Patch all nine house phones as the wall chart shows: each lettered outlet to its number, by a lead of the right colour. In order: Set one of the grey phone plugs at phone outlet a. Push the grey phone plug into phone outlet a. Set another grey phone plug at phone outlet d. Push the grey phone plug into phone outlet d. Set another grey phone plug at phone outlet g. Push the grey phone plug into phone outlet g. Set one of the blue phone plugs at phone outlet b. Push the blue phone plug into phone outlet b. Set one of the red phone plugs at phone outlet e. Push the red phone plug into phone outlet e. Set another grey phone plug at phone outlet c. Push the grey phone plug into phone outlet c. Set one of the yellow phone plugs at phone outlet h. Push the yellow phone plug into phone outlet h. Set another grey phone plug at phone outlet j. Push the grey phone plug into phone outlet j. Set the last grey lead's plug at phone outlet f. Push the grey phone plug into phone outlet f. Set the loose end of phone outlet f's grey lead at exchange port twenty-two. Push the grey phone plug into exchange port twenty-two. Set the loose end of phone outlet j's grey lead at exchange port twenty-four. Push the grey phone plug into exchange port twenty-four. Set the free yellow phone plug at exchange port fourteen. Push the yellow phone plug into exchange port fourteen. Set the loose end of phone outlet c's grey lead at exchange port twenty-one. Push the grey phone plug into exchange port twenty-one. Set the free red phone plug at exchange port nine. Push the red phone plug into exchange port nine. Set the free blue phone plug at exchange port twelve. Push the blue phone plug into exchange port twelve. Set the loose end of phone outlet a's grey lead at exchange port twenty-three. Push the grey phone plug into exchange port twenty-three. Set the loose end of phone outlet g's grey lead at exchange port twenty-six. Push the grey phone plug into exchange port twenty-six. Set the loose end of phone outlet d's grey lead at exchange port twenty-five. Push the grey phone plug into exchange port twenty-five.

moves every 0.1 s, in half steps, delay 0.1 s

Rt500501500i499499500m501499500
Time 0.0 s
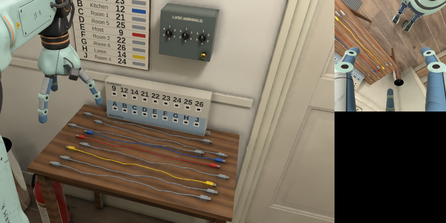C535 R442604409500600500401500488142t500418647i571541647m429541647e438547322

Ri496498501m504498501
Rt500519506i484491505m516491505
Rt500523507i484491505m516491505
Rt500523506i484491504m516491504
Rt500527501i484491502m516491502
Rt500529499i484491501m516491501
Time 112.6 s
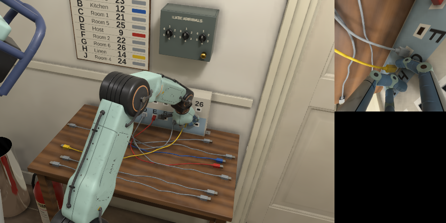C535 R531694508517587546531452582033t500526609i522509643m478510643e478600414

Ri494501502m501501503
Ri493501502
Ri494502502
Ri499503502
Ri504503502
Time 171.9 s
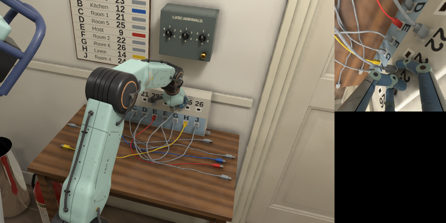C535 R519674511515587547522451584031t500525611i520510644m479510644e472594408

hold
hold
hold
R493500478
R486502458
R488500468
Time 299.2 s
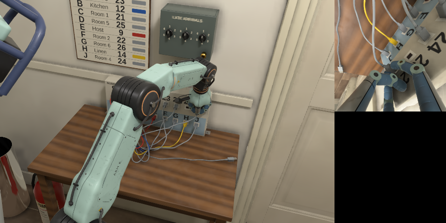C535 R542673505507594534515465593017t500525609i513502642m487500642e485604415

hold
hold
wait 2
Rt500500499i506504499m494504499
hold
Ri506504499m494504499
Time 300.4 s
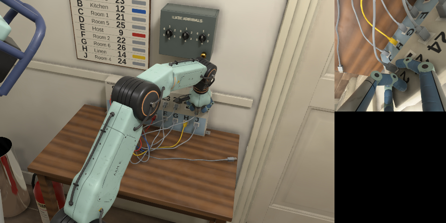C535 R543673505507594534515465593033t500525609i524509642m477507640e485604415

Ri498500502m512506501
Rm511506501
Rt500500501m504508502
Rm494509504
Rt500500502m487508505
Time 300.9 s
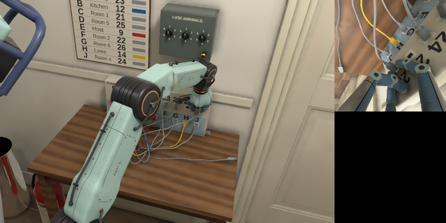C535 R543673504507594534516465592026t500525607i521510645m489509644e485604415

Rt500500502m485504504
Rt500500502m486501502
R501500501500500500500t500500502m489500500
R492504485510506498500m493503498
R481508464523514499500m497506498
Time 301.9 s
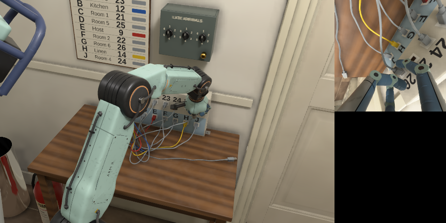C535 R540674499511589544522454586033t500526611i520511646m477512646e479596407

Ri493497501m507496501
Ri493497501
Ri492496500m507496500
Ri494496499m508496499
hold
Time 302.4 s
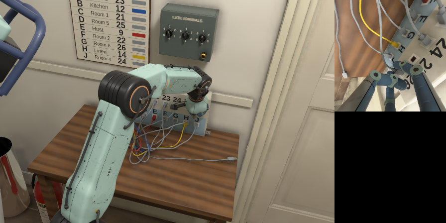C535 R540674499511589544522455586022t500525611i513508648m485508648e479596407

Ri496497499m509495498
Ri495497498m510495497
Ri493496497m510497496
Ri491496495m510498495
Ri489496494m508500495
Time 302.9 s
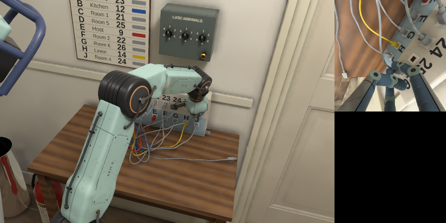C535 R540674499511589544522455586015t500526611i511505648m492503647e479596407

Rt500500498i488496493m506502496
hold
hold
hold
R510496501
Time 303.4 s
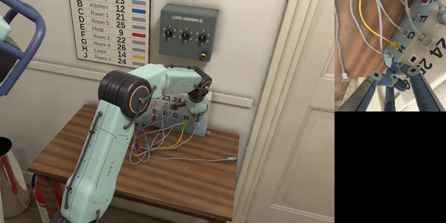C535 R540674499511589544522455586014t500526609i509505646m490504646e479596407

R516494503
R513494506
R506498511
R504500514
R501502514t500500498i500507503m502506502
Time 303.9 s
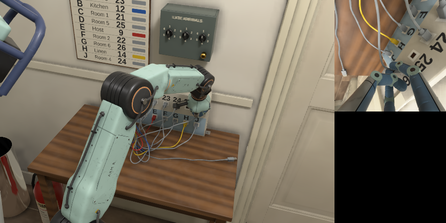C535 R542673500511589544522455587013t500525609i509501645m490501645e481597408

R502500513i500512504m503510503
R503498511i500514504m504512503
R501498511t500500501i501515504m503512503
R495502512i500514502m503513501
R498504511i499514501m502513500
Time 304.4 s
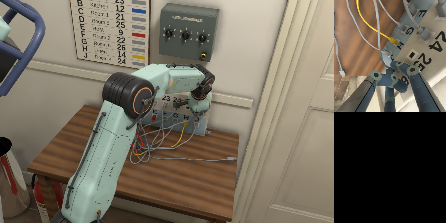C535 R542673501511589543522455587015t500526608i511503648m491503648e481598409

R502506510
R502502504
R500500500
R500498503
hold
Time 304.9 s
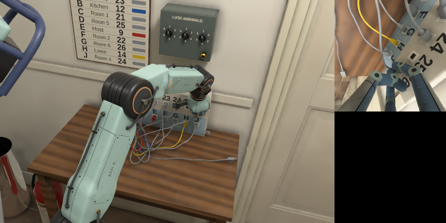C535 R542674501511589544522455587017t500525609i511507647m490507647e481598408

hold
Rt500500499i507504500m493504500
Ri507504499
Rt500500501m494504499
Ri506505499m494505499
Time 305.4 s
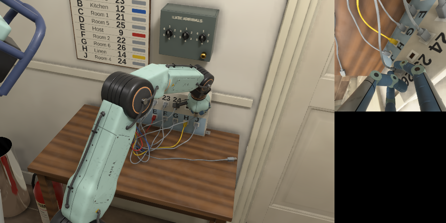C535 R542674501511589544521455587026t500526608i516510647m485510647e481598408

Rt500500502i505503500m493504500
Rt500500502i503501500m495501500
hold
hold
hold
hold
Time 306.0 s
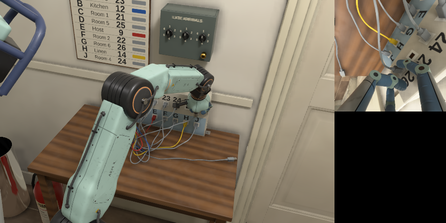C535 R542674501511589544522455586034t500526611i521513646m479513646e481598409

R508482483500504500500
R517464464500510500500
R530466449500524500500
R544482445500538500500
R550498448500546500500
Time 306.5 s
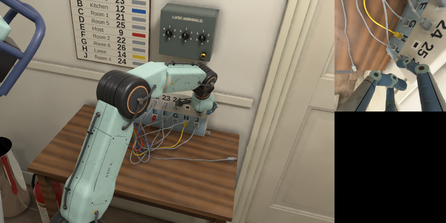C535 R547668493517589543533454583034t500526611i521513646m479513646e479595404

R548510452499550499500
R549518458499552499500
R545522465500552500500
R544530467500552500500
R541536470499550499500
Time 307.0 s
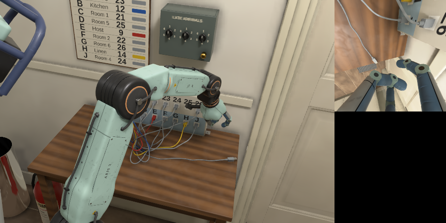C535 R560672481534589531567454558034t500526611i521513646m479513646e479593402

R538544473499550499500
R536550478500550497500
R533562481499550499500
R529570486499548499500
R526570489500536500500
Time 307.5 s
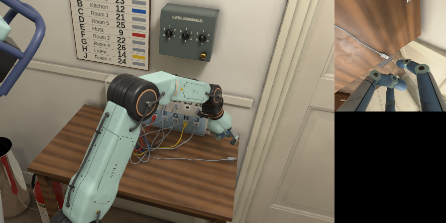C535 R571686473544589511586454522034t500526611i521513646m479513646e484598408

R519560490501524499500
R511534494
R501510499500504500500
hold
R500500500
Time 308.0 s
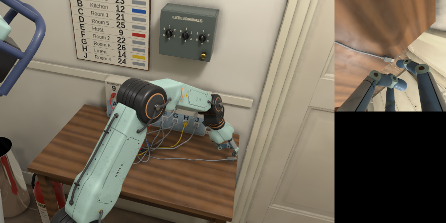C535 R574696471546589504588454508034t500526611i521513646m479513646e489604413

R501504501
R501524499500496500500
R501546499
R501550499499496501500
R500540500
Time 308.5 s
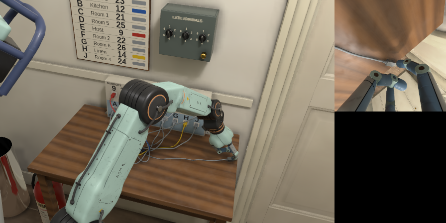C535 R574703471545589505588454510034t500526611i521513646m479513646e491606414

R500522500
hold
hold
R500500500
Ri494496501m506496501
Ri487492494m513492494
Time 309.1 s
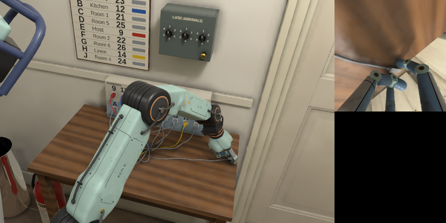C535 R574707471545589505589455511034t500526611i521513646m479512646e492608416

Ri486492493m514492493
Ri487492492m513492492
Ri486494492m514494492
Ri486496492m515497492
hold
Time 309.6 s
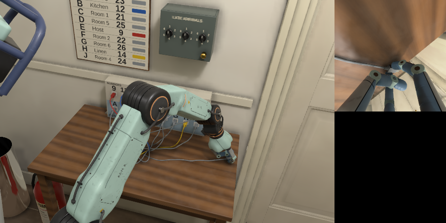C535 R574707471545589505589455511019t500526611i513504643m487503643e492608416

Ri486498493
Rm514499493
Rt500500499
hold
hold
R495474490500496500500
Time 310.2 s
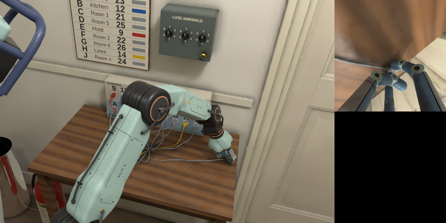C535 R574707471545589505588455511019t500526610i513503642m487503642e492608416

R490444478500490500500
R486418468501480499500
R484404464500472500500
R481388459500462500500
R477384463500456500500
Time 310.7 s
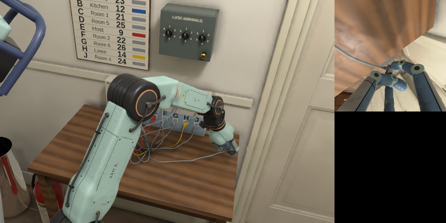C535 R571688464544589513585454526019t500526610i513503642m487503642e485598406

R461394495499452499500
R445416534499448499500
R434446567499446499500
R429474584500446500500
R421490591500446500500
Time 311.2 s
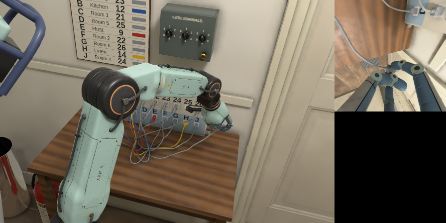C535 R557665471535588532563453562018t500526610i513503642m487503642e473588395

R412498582500448500500
R406502571503452500500
R406510566503456500500
R427524566501464501500
R454538569501472501500
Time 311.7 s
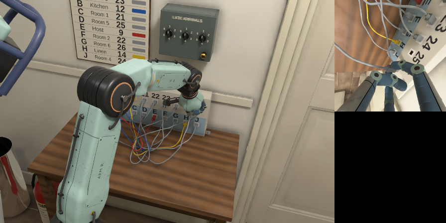C535 R533666492519588544529452583019t500526610i513503642m487503642e470589397

R483542560501484501500
R498536547501492501500
R504522525
R503508508500500500500
hold
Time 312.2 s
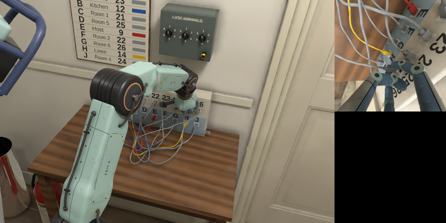C535 R530674504514588546521452585018t500526610i513503642m487503642e475594406

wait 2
R499500501
R499500504501500501500
R501498511503502503500
R504498514
R504500514
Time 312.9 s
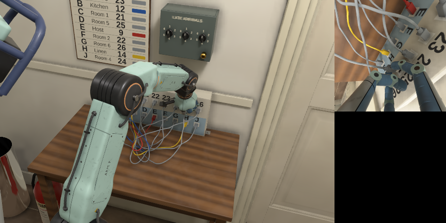C535 R530674505513587547522451584018t500526610i513503642m487503642e475595407

R502500515
R502500515
R500502508
R499502501
hold
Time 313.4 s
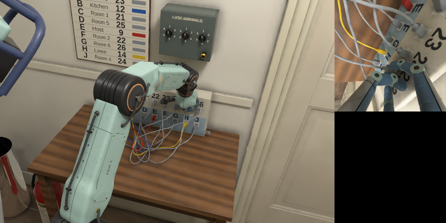C535 R531673508513587547522451584018t500526610i513501641m487501641e476596409

R500502500
hold
hold
hold
Ri504503499m496503499
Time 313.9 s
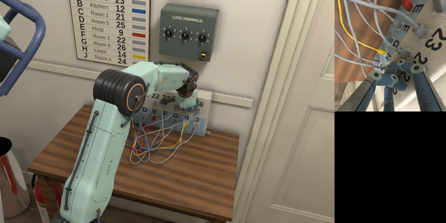C535 R531673508513587547522451584018t500526610i513501642m487501641e476596408

Rt500500497i506505499m494505499
hold
Ri506505499m495505499
Ri506506503m494506503
Ri502504504m499504504
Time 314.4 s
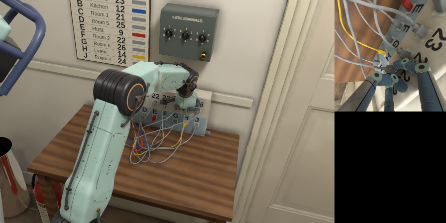C535 R531674508513587547522451584027t500526607i518506640m481506640e476596409

Rt500500501i498502503m502501503
Ri497501503m503500503
Rt500500502i499501503m501501503
Rt500500502i500501502
Rt500500503
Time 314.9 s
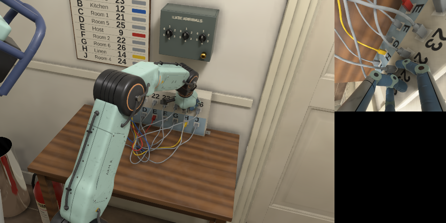C535 R531674508513587547522451584031t500526608i520511646m481510645e476596409

hold
R500500497
R496500478
R492502461
R494500471
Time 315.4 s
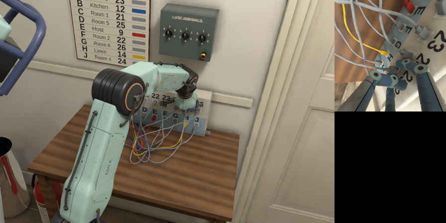C535 R530674505513587547522451584031t500526611i520511646m480511647e475595407

R498502487
hold
hold
Ri493496501m507496501
hold
Ri494496501m507496501
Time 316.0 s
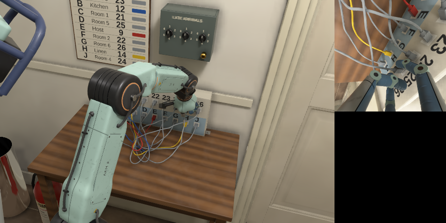C535 R529674502513587547522451584030t500526611i519511647m482511647e474593404

Ri493496499m507496499
hold
Rm505497498
Ri495498499m506497498
Ri493498498m507497497
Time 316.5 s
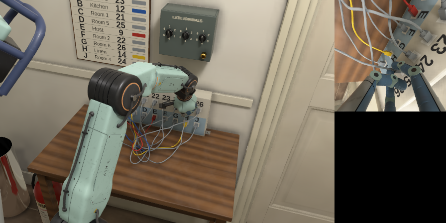C535 R529674502513587547522451584017t500526611i511505647m490505647e474593404

Ri492498497m508497497
Ri491498496m508498496
Rt500500498i490498495m509498495
Ri489499494m509499495
R500498500
